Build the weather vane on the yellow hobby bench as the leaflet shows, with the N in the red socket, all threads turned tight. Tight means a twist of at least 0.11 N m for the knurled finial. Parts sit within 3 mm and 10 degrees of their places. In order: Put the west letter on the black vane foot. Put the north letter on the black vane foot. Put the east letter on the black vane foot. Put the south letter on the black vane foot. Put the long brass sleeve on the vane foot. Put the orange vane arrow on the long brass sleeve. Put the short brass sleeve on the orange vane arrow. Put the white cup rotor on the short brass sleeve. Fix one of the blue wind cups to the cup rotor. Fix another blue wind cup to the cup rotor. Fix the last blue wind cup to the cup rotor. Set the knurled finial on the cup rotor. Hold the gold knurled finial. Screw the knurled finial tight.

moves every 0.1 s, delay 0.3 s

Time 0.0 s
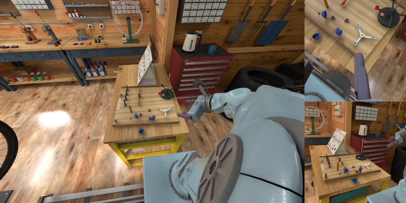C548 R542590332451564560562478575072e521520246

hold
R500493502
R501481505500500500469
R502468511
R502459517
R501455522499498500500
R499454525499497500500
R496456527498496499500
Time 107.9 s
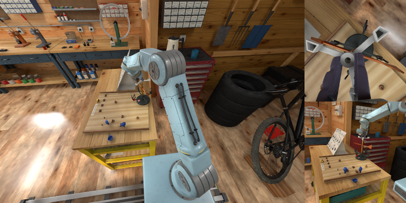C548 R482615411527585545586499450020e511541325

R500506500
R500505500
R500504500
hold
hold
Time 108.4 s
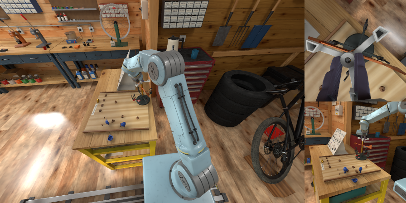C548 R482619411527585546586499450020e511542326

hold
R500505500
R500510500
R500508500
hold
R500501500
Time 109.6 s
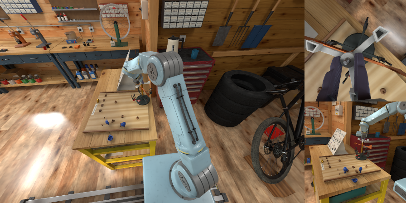C548 R482622411527585546586500450023e510543327

R501500499
R501498497
R498490493
R493482486500501500524
R485481475499503501500
R479486465498506502500
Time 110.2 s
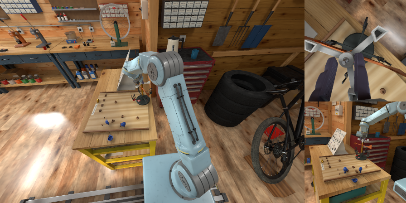C548 R482622411527585546586500450029e510543327

R475495459496513504500
R474504457494521506500
R474511457493526508500
R475515458494528510500
R475518459495529511500
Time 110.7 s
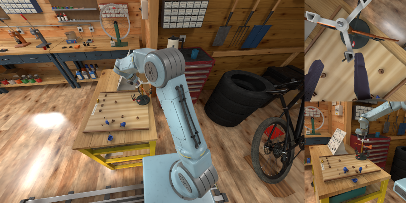C548 R473614396529587540580501441053e508538318

R475520460496528511500
R474522461497528511500
R475522461498528512500
R475523462499528512500
R475524463501529512500
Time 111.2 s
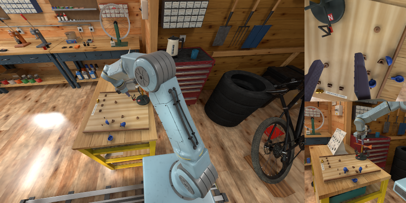C548 R459623373526595516540505409053e501539315

R475526464502529511500
R476526466503528511500
R476526467505528511500
R476526467506529510500
R477527467506529510500
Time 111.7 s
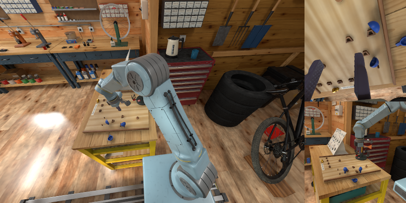C548 R445636353511599507486508401053e496539311

R478528468507528509500
R478528468508528508500
R478528469509527506500
R479528471508522505500
R481528473506516503500
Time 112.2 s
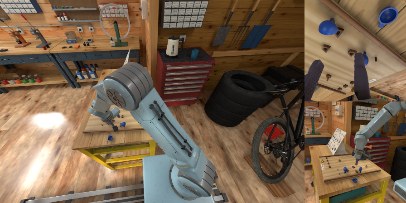C548 R433651335498599516437511423053e484541298

R485524479503509502500
R490519486501504501500
R496511494
hold
R500500500
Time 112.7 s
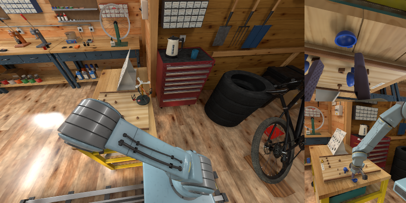C548 R422665320498596529414513451053e466551279

hold
R500501500
R503507501
R505513503500499500500
R505514504
R504511504
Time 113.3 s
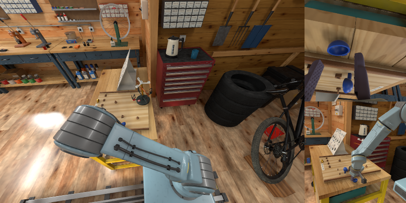C548 R421668318498596529413512452053e464554277

R502506503
hold
R500500500
R500500500500500500460
R500500500500500500460
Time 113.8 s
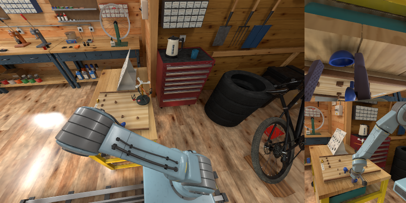C548 R423674320498596529413512452053e462557279

R500500500500500500460
R500500500500500500460
R500500500500500500490
R500500500500500500490
R500500500500500500490
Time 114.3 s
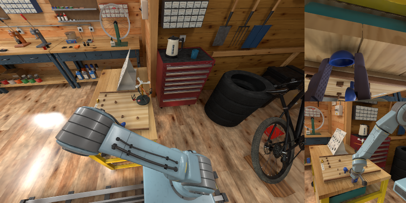C548 R423674320498596529413512452037e462557279

hold
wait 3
R500487501
R503474503
R513468513499498499500
R521467523498494498500
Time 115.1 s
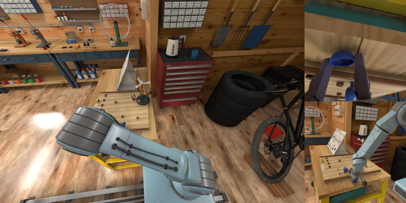C548 R423674320498596529413513452036e462557279

R526470528494487496500
R527474527491480493500
R526477527490476491500
R526477526490473490500
R527478526490472488500
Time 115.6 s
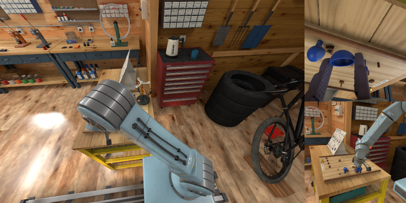C548 R432657330498597523422513439036e475544288

R527479527491471486500
R527480527493471486500
R528480527495471485500
R528479529496471484500
R528479530498471484500
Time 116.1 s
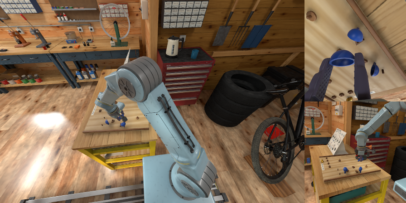C548 R447645344513599507465511407036e492539307

R528479530500472484500
R528479530501472484500
R527479531503471485500
R527479533505471485500
R526480532506472485500
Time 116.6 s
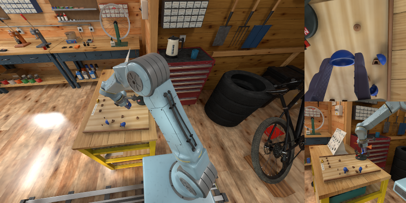C548 R462633360535592516520509402036e497539311

R525480533508472486500
R526480533510471488500
R525480533511471489500
R524481534512472489500
R523482534512473491500
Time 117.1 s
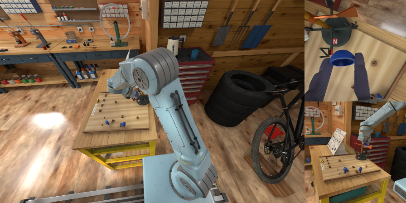C548 R477622378542578547569506428036e502534308

R520484530512475493500
R516487524510480496500
R513490521509482497500
R515490524509483497500
R518492529508485498500
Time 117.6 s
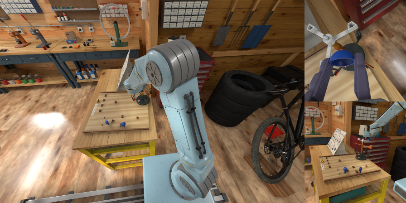C548 R489612396523558578596502471036e510529304

R518495531506488498500
R515501527504492499500
R509505520
R504505512501499500500
hold
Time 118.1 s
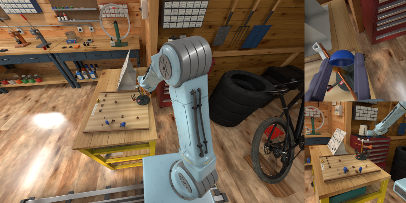C548 R498609410502546589600500497036e518528308

hold
hold
hold
R498501498
R497502496
R496502496
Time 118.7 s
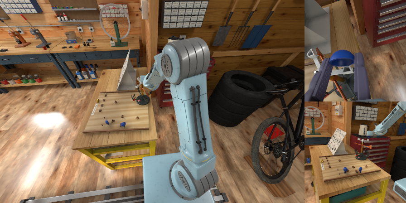C548 R500610414501545589600500499036e520530313

R497501496
R498502497
R499503499
R500504501
R500505501
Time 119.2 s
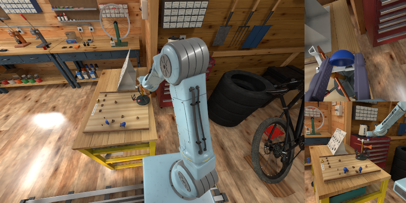C548 R498611412501545589600500499036e519530312

R500505500
R500506500
R500506500
R500505500
R500505500
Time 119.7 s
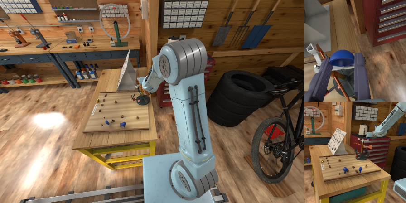C548 R498613412501545589600500499036e519531314

hold
hold
hold
R500500500500499500510
R500500500500499500508
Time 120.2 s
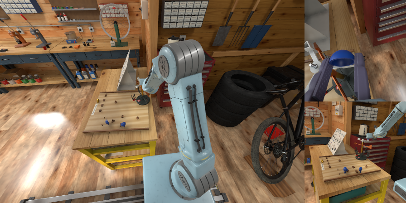C548 R498616412501545589600500499036e519532315

hold
hold
hold
R501500499
R502499497
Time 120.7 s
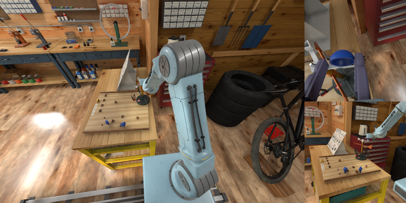C548 R498616412500545589600500500044e519532315

R502495490
R501492482500500500508
R496490473
R492492468
R491496471
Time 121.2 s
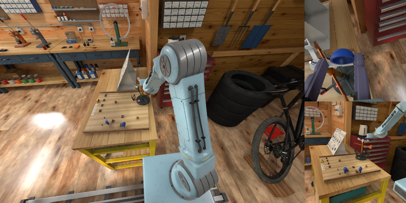C548 R499615410500545589600500500044e520531314

R493500480
R496502491
hold
hold
R500500500
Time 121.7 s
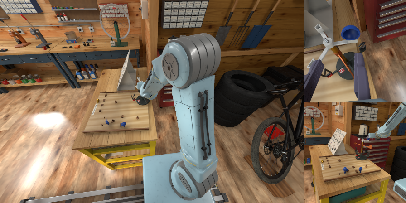C548 R495612396500545589600500500052e520526304

hold
hold
B500501500
B500507500
B500518500
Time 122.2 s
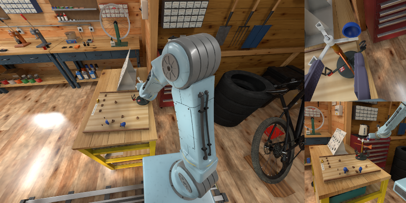C548 R495612396500545589600500500052e520526304

B500532500
B500544501
B500553501
B500558500
B500560500
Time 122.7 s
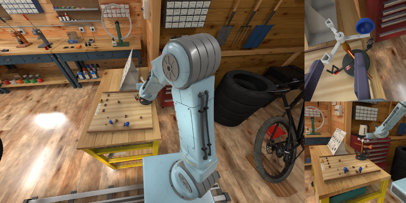C548 R495612396500545589600500500052e522526304

B500558501
B500554501
B500546500
B500537500
B500524500
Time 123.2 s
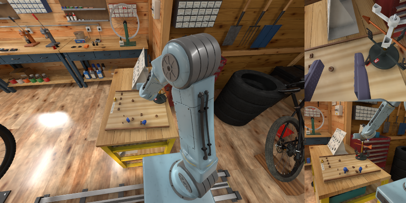C548 R495612396500545589600500500052e523526304

B500511500
hold
hold
hold
hold
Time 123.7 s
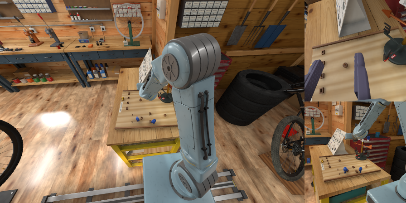C548 R495612396500545589600500500052e520526304

hold
R495506490499501500500
R491512480498503500500
R489517475494509501500
R489521474489514501500
R488524473487517501500e486505502
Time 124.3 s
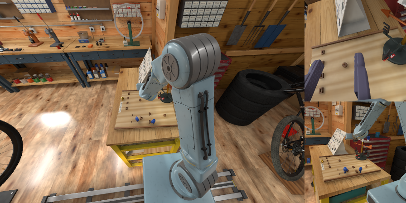C548 R494613394500546589600500499052e519526303

R487527470485519503500e490507509
R488529469484521505500e489509512
R486532466483523506500
R484534464482525508500
R484535464483525510500
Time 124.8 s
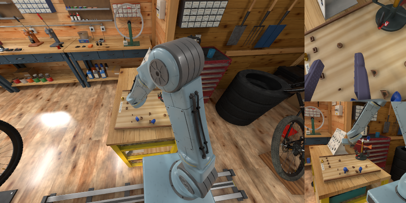C548 R488625379520562576597500474052e512528304

R485536465484525512500
R485537467486524512500
R486536470489521511500
R490530479493513508500
R495522488496506504500
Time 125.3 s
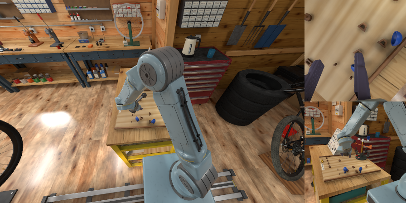C548 R480643360534585540576500435052e505535312

R498512495499502502500
R499504499500501501500
hold
hold
R501509501500498500500
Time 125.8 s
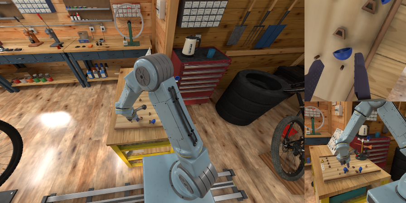C548 R475657350530593522560500420052e501541319

R501519503500497500500
R502523505
R503521506
R503516506
R501511505
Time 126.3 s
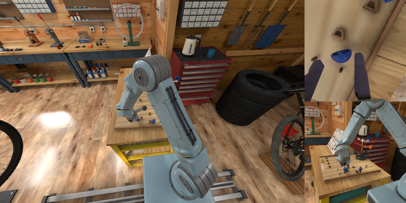C548 R475661351530593523561500421052e499544321

R501505503
hold
hold
R500500500500500500460
R500500500500500500460
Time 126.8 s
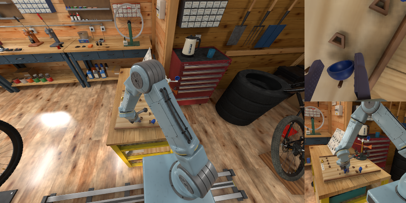C548 R477669354530593523561500421052e496549325

R500500500500500500460
R500500500500500500460
R500500500500500500490
R500500500500500500490
R500500500500500500490
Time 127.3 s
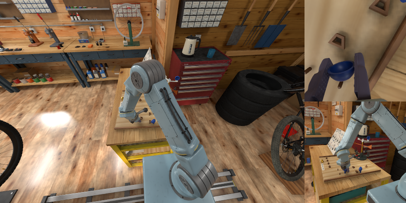C548 R477669354530593523561500421037e496549325

hold
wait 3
R502489503
R505477508
R512470517
R519469526
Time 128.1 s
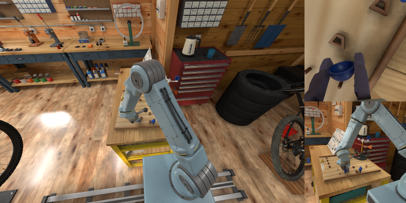C548 R477668354530593523561500421036e496549325

R523469532500501500500
R525470534500502501500
R525472535500503501500
R526473535500503501500
R526473536500502501500
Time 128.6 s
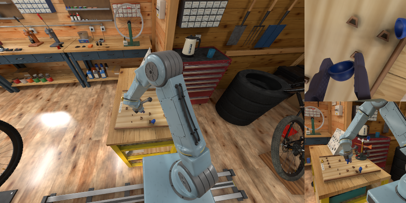C548 R485652366529593523561500420036e509541323

R526473536500502501500
R526474536500502500500
R526474536500502501500
R526475536500502501500
R526475537500503501500
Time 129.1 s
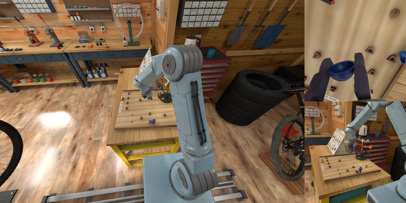C548 R500637386528594521557501418036e522537324

R526476537
R527476537500502501500
R527476538500502501500
R527477538500502501500
R526479536500502500500
